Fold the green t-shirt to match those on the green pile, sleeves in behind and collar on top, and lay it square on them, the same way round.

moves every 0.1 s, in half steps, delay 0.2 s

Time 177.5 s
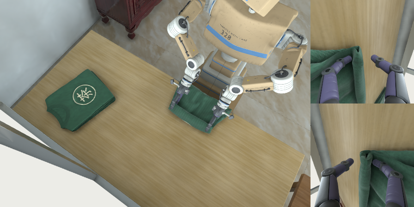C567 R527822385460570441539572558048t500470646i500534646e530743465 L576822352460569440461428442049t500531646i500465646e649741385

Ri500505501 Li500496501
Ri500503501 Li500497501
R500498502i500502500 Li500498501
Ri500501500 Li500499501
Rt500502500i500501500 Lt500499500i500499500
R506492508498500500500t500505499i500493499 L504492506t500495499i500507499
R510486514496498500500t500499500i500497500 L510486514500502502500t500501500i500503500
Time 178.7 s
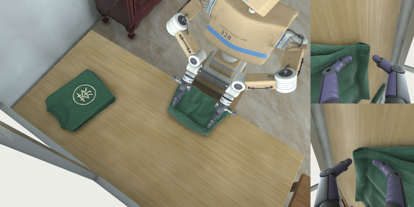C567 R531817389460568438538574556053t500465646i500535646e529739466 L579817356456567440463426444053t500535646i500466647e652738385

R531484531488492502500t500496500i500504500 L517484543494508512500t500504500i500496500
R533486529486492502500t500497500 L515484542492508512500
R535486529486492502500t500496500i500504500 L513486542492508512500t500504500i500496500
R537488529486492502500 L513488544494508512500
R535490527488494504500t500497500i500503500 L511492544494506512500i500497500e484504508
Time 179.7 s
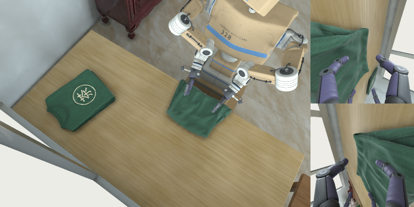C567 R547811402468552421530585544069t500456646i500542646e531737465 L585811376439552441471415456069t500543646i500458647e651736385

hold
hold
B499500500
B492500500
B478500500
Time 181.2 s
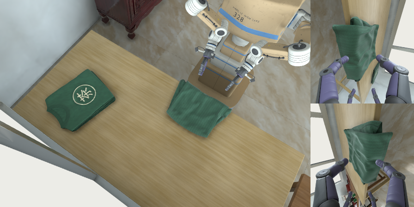C567 R570811436467552421530585544069t500456646i500542646e554737498 L608811410439552440471415456069t500543646i500457647e673736418

hold
hold
hold
hold
hold
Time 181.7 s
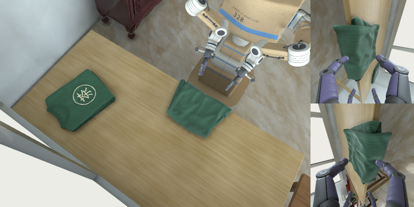C567 R570811436467552421530585544069t500456646i500542646e555737499 L608811409439552441471415456069t500543646i500457647e674736419

R500498504498498500500t500499500i500502500 L504498502498502502500t500501500i500499500
R500498506496496500500t500497500i500503500 L506498502498504504500t500503500i500497500
R498500508494494502500 L506500500498506504500
R496502508492494502500t500496500i500504500 L508504500496508506500t500504500i500495500
R496508508492492502500 L510512502496510508500e537498483
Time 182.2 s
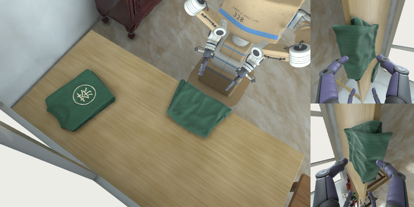C567 R569811436469551420529586543073t500455646i500544646e553737499 L608811409437551441471414457072t500545646i500456647e675736418

R494508508490490502500 L512508498496508510500e538492485
R496502508 Li500499500e553520480
L502494502498502504500e567556472
R504496504 Le567572472
Le563578482
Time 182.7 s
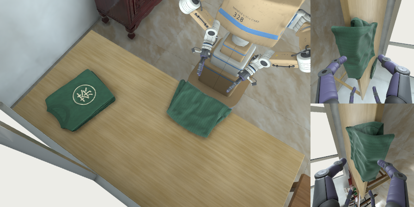C567 R567813437473545415525589539079t500452646i500547646e547739504 L610814408431545443474411462079t500548646i500452647e686739413

Le556580490
L498492506500502500500e550580498
Le544576505
L500494504e540574511
Le534572517
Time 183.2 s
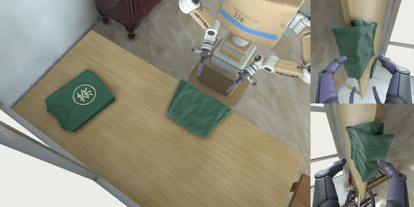C567 R567813437473545415525589539079t500452646i500547646e546739504 L610813408431545444474411462079t500548646i500452647e703761409

Le531574521
Le523572527
Le519570531
Le515570536
R504500504498498500500t500497500i500503500 Lt500503500i500497500e511562536
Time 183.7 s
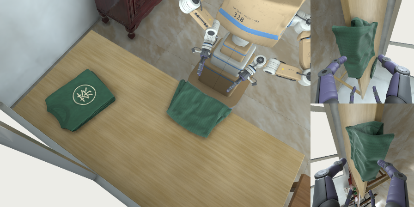C567 R567813437473545415525589539079t500452646i500547646e546739504 L610814408431545444474412461079t500548646i500452647e712782414

R508512504496494500500 L500504500496506506500
R498512506492492502500t500498500e522464495 L504510496494508508500t500502500i500498500e516476488
R492502506492496502500e496482510 L508504492494504506500e512474486
Re461518527 L506500498e504490494
Re449542534
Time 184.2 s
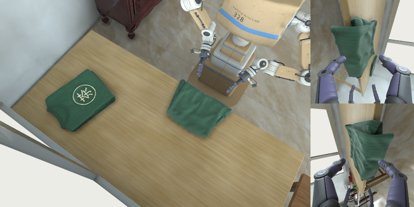C567 R567815437476541412522590536084t500449646i500550646e548736504 L610815407427542445475410465084t500551646i500450647e716791419

Re455546537
Re459550537
Re465552537
Re471556535
R502494500498498500500e475562533
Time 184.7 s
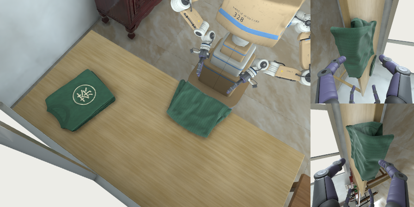C567 R566815437476541412523590536084t500449646i500550646e535747513 L611815407427541445476410465084t500551646i500450647e717789418

Re481564533
Re487564534
Re493570534
Re499576536
Re505576534
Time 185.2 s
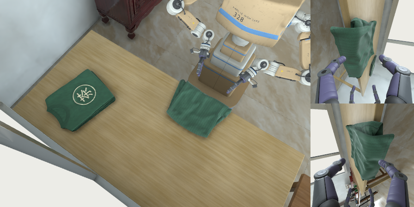C567 R567815437476541412523590536084t500449646i500550646e529764523 L611815407427541445476410465084t500551646i500450647e717789418

Re511574534
Re519580535
Re527580533
R498502502496498502500t500498500i500503500e523562531 L502504502500502504500t500502500i500497500
R494512502492494502500 L504512498496506508500
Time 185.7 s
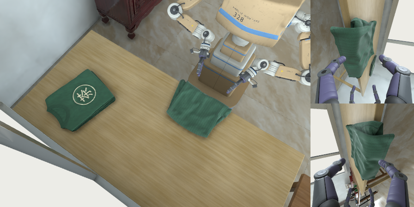C567 R567815437477541412523590536084t500449646i500550646e531785533 L611815407427541445476410465084t500551646i500450647e717789418

R492518504488490502500t500495500i500505500 L506520496494510510500t500505500i500495500
R492522504486490502500 L508522494494510510500
R494524506488490502500t500495500i500504500 L508524494494510510500t500505500i500496500
R494524504490492504500i500503500 L506526494494508508500
R494528504492494504500t500496500i500504500 L504528494494504506500t500504500i500496500
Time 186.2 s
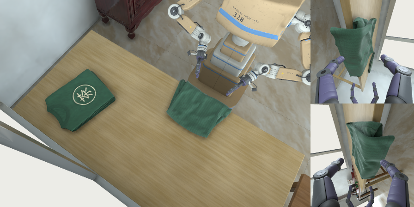C567 R565819437482534408520593530093t500444646i500554646e533793540 L612820406421533449480407470094t500556646i500445647e721791420

R492534502492496504500t500498500 L504532494494504506500t500502500
R492540500492496504500t500497500i500504500e508512502 L502538494494504506500t500503500i500496500e496514508
R494540498494496504500 L500540494494504506500
R494540498494498502500t500497500i500504500 L500542494494504504500t500503500i500496500
R494536498494498502500 L500536494496502504500
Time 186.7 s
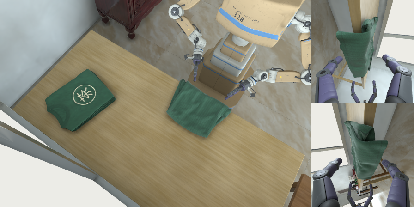C567 R563829437486526404515596524103t500440646i500559647e534797544 L612829404417526451484404476103t500560646i500441647e723795422

R494530500496498502500t500498500 L500530496496502504500t500502500
R498522500498498502500 L500522498
R500512500 L500512500
L500504500
R500498502
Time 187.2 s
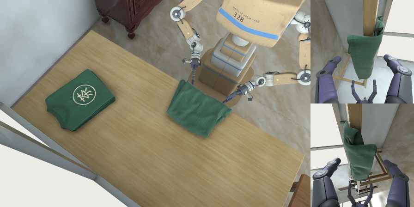C567 R561837436487522403513597521109t500437646i500562647e537800544 L612838402415522452486403480109t500563646i500438647e721799425

hold
hold
R498500498 L498498498
R496502494 L496500494
R494502490 L494502490
R490502488 L492504488
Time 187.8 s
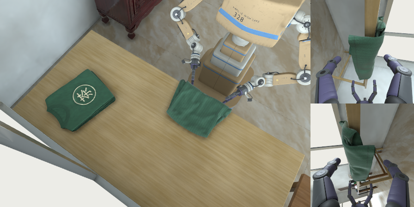C567 R561838436487522403513597521109t500437646i500562647e538801544 L611838402415522452486403480109t500563646i500438647e721799425

R488504484 L488504484
R489504482 L487504482
R487502480 L485502480
R485500478 L485498478
R481498475 L483496475
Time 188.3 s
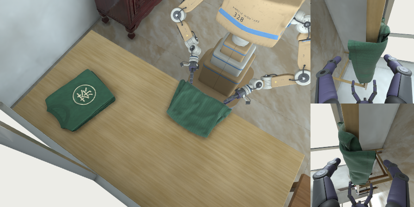C567 R558840431487522403513597520109t500437646i500562647e538801541 L608840397415522452486403480109t500563646i500438647e718800425

R481496473 L483496473
R483496473 L483498473
R485496478t500501500 L485498478t500498500
R490496486 L490494486t500499500i500500499
R496492494t500502500 L496490494t500496500i500503500
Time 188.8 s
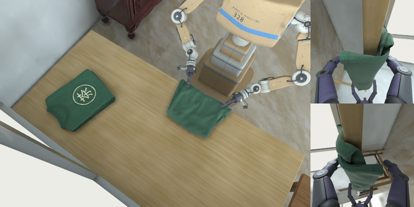C567 R553840424487522403513597521109t500437646i500562647e539799537 L603840390415522452487403480109t500563646i500438647e713799424

R502482502t500507501i500490502 L500480502t500493501i500509501
R506472510t500504500i500495500 L506472508t500496500i500504500
R510470514t500503500 L510472512t500498500i500504500
R510476516i500498499 L512478516i500503499
R512482516t500501500i500497500 L512482516t500499500
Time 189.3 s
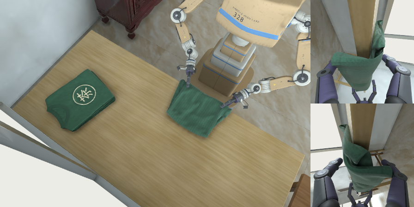C567 R552836424487522403513597521098t500442647i500556647e538798537 L603836389415522452486403480097t500557646i500443647e713797422

R510488516t500502500i500496500 L512488516t500497500i500503500
R510492514t500504500 L508492514t500496500i500502500
R508494510t500504500 L508494510t500498500i500505500
R504496506i500495500 L506494506t500492500i500515500
Rt500510500i500483500 L502496504t500499500i500504500
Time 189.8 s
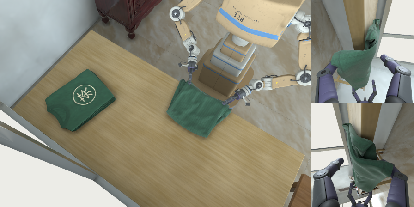C567 R555833427487522403513597521091t500445646i500553647e536797540 L606833393415522452486403480090t500554646i500447647e717796422

R502496502t500502500i500495500 Li500496500
Rt500499500i500504500 Li500492500
hold
hold
hold
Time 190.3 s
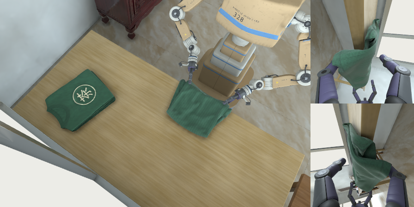C567 R555833428487522403513597521082t500449646i500548647e536797540 L606833393415522452486403480087t500553646i500449647e717796422

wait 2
R502498504t500503500i500498500 L502498504t500496500i500503500
R504498506t500509500i500489500 L504498506t500490500i500510500
R506498508t500505500i500496500e500498498 L506498508t500495500i500505500
R506498508i500496500e500498498 L506498508t500497500i500506500
R504498508i500499500e500500498 L506498508t500489499i500517499
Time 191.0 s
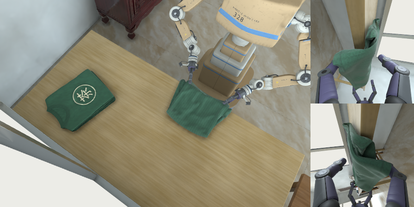C567 R556833428487522403513597521076t500453647i500546647e536797540 L606833394415522452486403480077t500547646i500453647e718796422

R504500508t500500499i500496500 L504498508t500500499i500504500
R506498508t500502500 L504496508t500501500
R506498508t500504500i500496500 L506496508t500499500i500501500e498496498
R506498508t500504500i500496500 L506498508t500496500i500503500
R504498508t500504500i500495500 L504498508t500495500
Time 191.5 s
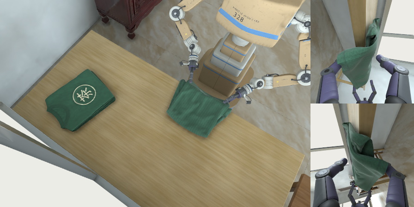C567 R557833430487522403513597521071t500455646i500543647e536797541 L607833395415522452486403480067t500544646i500460647e719796423

R504498508t500504500i500495500 L504498508t500499500
R506496506t500505500i500495500 L506498508t500494500i500509499
R506496506t500505500i500495500 L506498508t500495500i500503500
R506498508t500505500i500495500 L506498506t500494500i500508499
R504498508t500505500i500495500 L504498506t500486497i500519495
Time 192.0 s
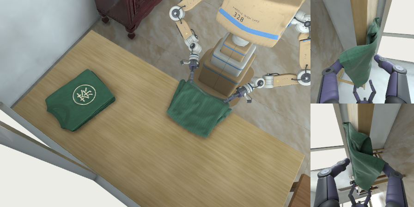C567 R558833432487522403513597521058t500462646i500536647e536797542 L609834397415522452486403480053t500537646i500467646e719796423

R504496506t500505500i500494500 L504498506t500495500i500503500
R504496506t500505500 L504496506t500496500i500504500
R506496506t500505499i500492498 L506496506t500503501i500496502
R506496506t500513497i500481494 L504496506t500498500i500504500
R504496506t500505500i500495500 L504496506t500496501i500501501
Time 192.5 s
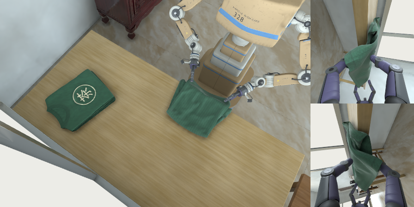C567 R559833433487522403513597521043t500469646i500529647e536798542 L610834398415522452486403480035t500528645i500476645e720797423

R504498506t500503501 L504496508t500493499i500509498
R504498506t500502500i500498500 L504496508t500497501i500502501
R504496506t500503501i500500501 L504496506t500496499i500505499
R504496506t500505499i500492498 L504496506t500491497i500513496
R504496506t500503500i500499501 L504496506t500497499i500503499
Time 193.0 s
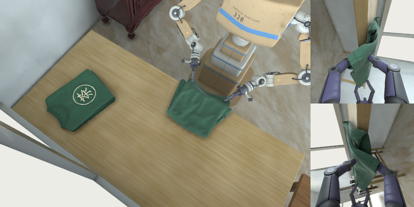C567 R560833434487522403513597521026t500477645i500520645e536798543 L610833400415522452486403480025t500523646i500481646e721797424

R504496506t500505498i500493498 L504496506t500492498i500511497
R504496506t500512496i500484494 L504496506t500500502i500496503
R504496506t500503501i500498501 L504496506i500499503
R504496506i500501503 Lt500500502
Rt500498501i500502502 L502496504t500496499i500506498
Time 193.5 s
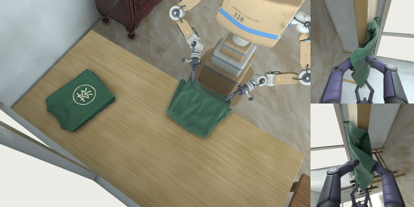C567 R561833435487522403513597521004t500487643i500509643e536798544 L611833401415522452486403480011t500515645i500488645e722797424

R502496504t500510496i500485494 L502496504t500486494i500521490
Rt500519491i500473485 Lt500481491i500528485
Rt500514494i500480490 Lt500487494i500519490
Rt500514494i500480489 Lt500486494i500520489
Rt500518491i500473484 Lt500482491i500527484
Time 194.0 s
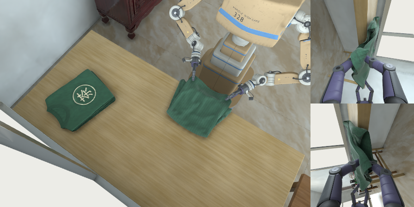C567 R561833436487522403513597521001t500490644i500507644e536798544 L612833401415522452486403480001t500511644i500493644e722797424

Rt500519490i500472483 Lt500481490i500528483
Rt500519490 Lt500481490
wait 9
R500490500 L500490502
R500484500 L500482500
R498476498502502498500 L498476498502498498500
R498468496504502496500 L498470494504498496500
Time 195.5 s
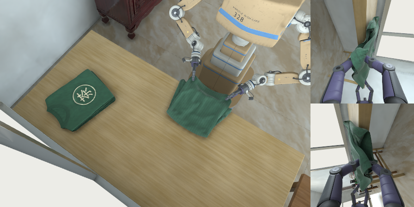C567 R561832436487522403513597521000t500490644i500507644e536798544 L611832402415522452486403480001t500510644i500493644e722797424

R496460494506502496500 L496460494506498496500
R496456492506502498500t500519490 L494454494506498496500
R494448490508502496500 L492448490506498494500
R492444488508502494500i500471482 L492444488506498494500
R492444488508502496500 L490444488508498494500
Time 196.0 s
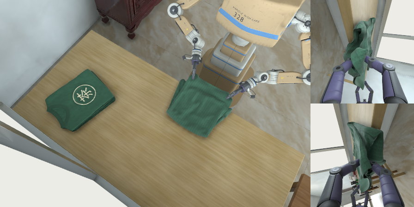C567 R560823434486527405516595525000t500490644i500507644e532794543 L610823400417527452484405475001t500510644i500493644e723792421

R492442486508502496500e479448481 L490442488508498494500e489448474
R490442486510504494500 L490442486508496492500
R490442484510504494500 L490442484508496492500
R488444484510502496500 L488442484508498492500
R488444484512502496500 L486444484508498490500t500481490
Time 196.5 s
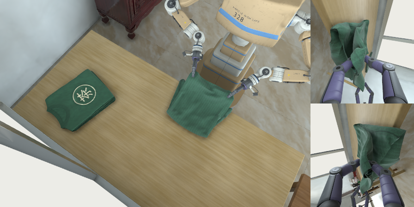C567 R557808430484535408522592532000t500490644i500507644e527781539 L607808395420535451479408468001t500510644i500493644e721779414

R487446482512504494500 L487444482508496490500
R487448482512504494500 L489446480508496490500
R485446480512502496500 L487446480508498490500
R485450480512502496500 L487450480508498492500
R487450478512504494500 L485450478508496492500
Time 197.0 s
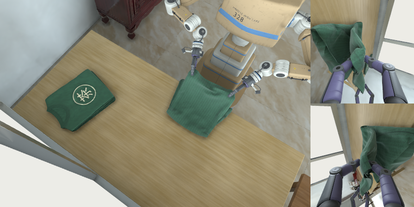C567 R553794424484544412526588539000t500490644i500507644e526769530 L604794390424544452474412461001t500510644i500492644e714766409

R485450478512504496500 L485450478508496490500i500529482
R483450477510504496500 L483450475508496492500
R483452475510504496500 L483450475506496492500
R483454473510504498500 L481452473506496492500
R481452471508502498500 L481454471506498492500
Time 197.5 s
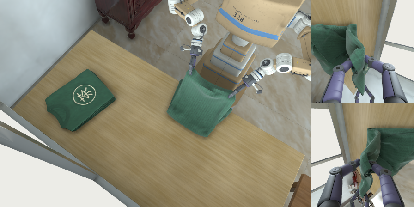C567 R548781417483553417532583547000t500490644i500507644e530756521 L599782383429553454469417453001t500510644i500492644e704754408

R481454469508502496500 L479456471506498492500
R481456469508504498500 L479456471504496492500
R481460471508504498500 L481458471504496494500t500481490
R483466475506502498500t500519490 L483464475504498496500
R485470480504502498500 L485470478504498496500
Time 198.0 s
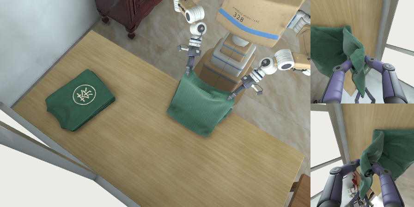C567 R543770409483560422535578553000t500490644i500507644e537745512 L593770374434560455465422448001t500510644i500492644e692743411

R486474484504502498500 L489476482502498496500
R492480488504502500500 L492482488502498496500
R496484492502502500500 L494484492
R498490498 L498490498
hold
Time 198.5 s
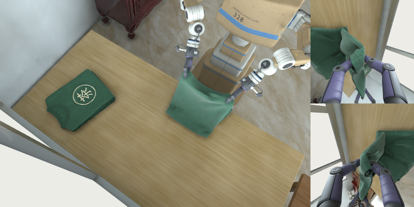C567 R539764403483564425537574556000t500490644i500507644e545736506 L590765369437564457462426444001t500510644i500492644e683735415

hold
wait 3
R502500504
hold
hold
hold
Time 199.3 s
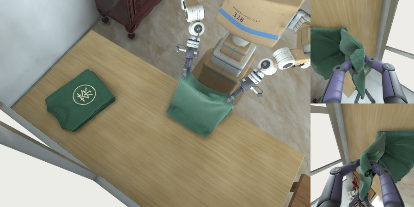C567 R539764403483564425537574556000t500490644i500507644e546735506 L589764368437564457463426445001t500510644i500492644e682734416

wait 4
L502498504
L504498506
R504498508 L506498508 B502500500
R508498512 L506498510 B505500500
R508498514 L506498512 B507501500
R510498516 L508498516 B508501500
R511498520 L513498520 B509501500
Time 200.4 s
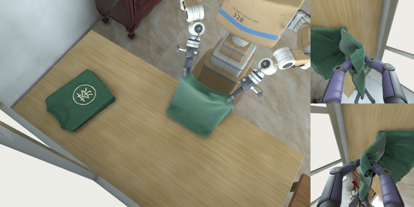C567 R539764403483564425537575555000t500490644i500507644e544736506 L589764368437564456463426445001t500510644i500492644e682735415

R511496524 L513498524 B510501500
R513498526 L513498524 B512501500
R513498524 L513498526 B513501500
R513498526 L515498526 B514502500
R517498531 L517498531 B515502500
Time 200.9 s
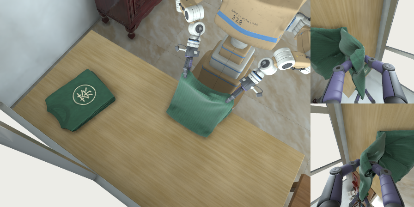C567 R539764403482564425537575555000t500490644i500507644e538737504 L590764369437564456463425445001t500510644i500492644e684736409

R517498531 L517498531 B516502500
R517496533 L517496533 B517501500
R515496532 L515496532 B517501500
R517498533 L515496532 B517502501
R517498531 L517498531 B516502501
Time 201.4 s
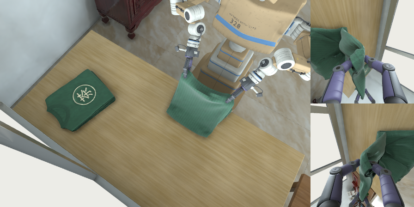C567 R539764403482564425537575555000t500490644i500507644e531738500 L590764369437564456463425445001t500510644i500492644e684736400

R517496529e494494510 L519498529 B515502500
R515496530e494488512 L515496530 B515502500
R515496530e494484514 L515496530 B515501500
R513498526e496484512 L513498526 B514501500
R513498524e496486512 L511498524 B512501500
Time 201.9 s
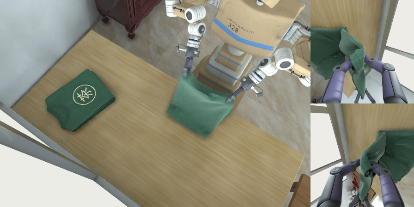C567 R539764403482564425537575555000t500490644i500507644e525737495 L590764369437564456463425445001t500510644i500492644e682736392

R513498522e496488512 L513496522 B512501500
R511496520e498490508 L511498518e504492502 B510501500
R508498516e498494506 L508498516e504490502 B508501500
R508496514e500494504 L508496514e502492502 B507501500
R508496512e500496502 L508496512 B505501500
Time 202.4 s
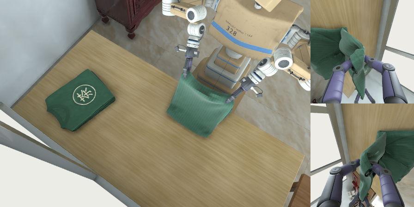C567 R539764403483564425537575555000t500490644i500507644e520733493 L590764368437564456463426445001t500510644i500492644e681735386

R504498508e500500500 L506498508 B503500500
hold
R502498504
hold
hold
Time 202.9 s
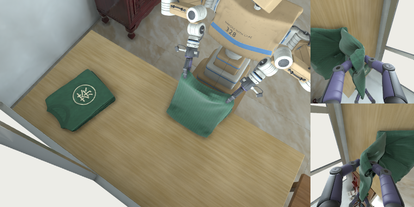C567 R539764403483564425537574555000t500490644i500507644e519732492 L590764368437564456463426445001t500510644i500492644e681734384

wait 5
B502500500
B507500500
B512500500
B517500500
B521500500
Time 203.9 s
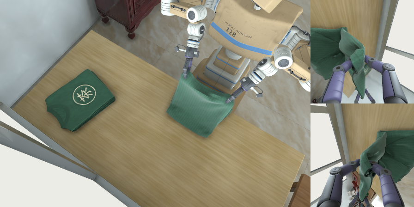C567 R539764402483564425537575555000t500490644i500507644e518732491 L589764368437564456463425445001t500510644i500492644e680734383

B526500499
B530500499
B534500500
B536500500
B539500499
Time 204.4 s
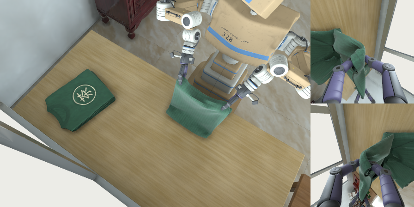C567 R531764392483564425537575555000t500490644i500507644e511732481 L582764357437564456463426445001t500510644i500492644e673734373

B542500499
B543500500
B544500500
B545501499
B544501499
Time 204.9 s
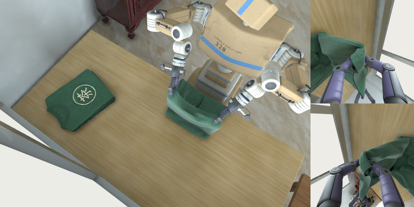C567 R519764374483564425537574555000t500490644i500507644e499732464 L570764339437564457462426445001t500510644i500492644e661734355

B543500499
B543500500
B540500500
B538500499
B534500499
